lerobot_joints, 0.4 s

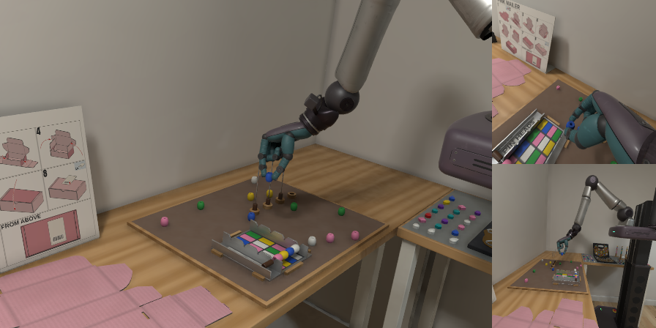R joints -5 55 -2 111 -51 -33 52, 524 135 172, -9 36 -93, 97 24 0, 6, tips 16 30 125, 16 58 126, 7 45 63, -10 43 56, -22 42 51. Torso joints 882. Base. Camera -160 971 593, 63 -69 -35, -71 -69 9
{"j1.pos": -4.7, "j2.pos": 55.1, "j3.pos": -2.0, "j4.pos": 110.7, "j5.pos": -50.6, "j6.pos": -33.1, "j7.pos": 51.7, "grip.pos": 6, "thumb_x.pos": 16.3, "thumb_y.pos": 30.1, "thumb_z.pos": 124.6, "index_x.pos": 16.1, "index_y.pos": 57.6, "index_z.pos": 125.8, "middle_x.pos": 6.8, "middle_y.pos": 44.9, "middle_z.pos": 63.3, "ring_x.pos": -10.1, "ring_y.pos": 42.6, "ring_z.pos": 56.0, "little_x.pos": -22.0, "little_y.pos": 42.1, "little_z.pos": 51.0, "t1.pos": 882.2, "forward.pos": 0.0, "left.pos": 0.0, "turn_left.pos": 0.0}

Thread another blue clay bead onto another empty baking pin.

{"j1.pos": 6.2, "j2.pos": 51.6, "j3.pos": -2.7, "j4.pos": 106.0, "j5.pos": -60.0, "j6.pos": -28.2, "j7.pos": 64.9, "grip.pos": 0, "thumb_x.pos": 17.4, "thumb_y.pos": 37.8, "thumb_z.pos": 123.0, "index_x.pos": 17.0, "index_y.pos": 50.5, "index_z.pos": 123.6, "middle_x.pos": 6.8, "middle_y.pos": 45.0, "middle_z.pos": 64.3, "ring_x.pos": -10.3, "ring_y.pos": 42.3, "ring_z.pos": 56.9, "little_x.pos": -21.5, "little_y.pos": 41.7, "little_z.pos": 51.5, "t1.pos": 882.4, "forward.pos": -0.1, "left.pos": 0.0, "turn_left.pos": 0.0}
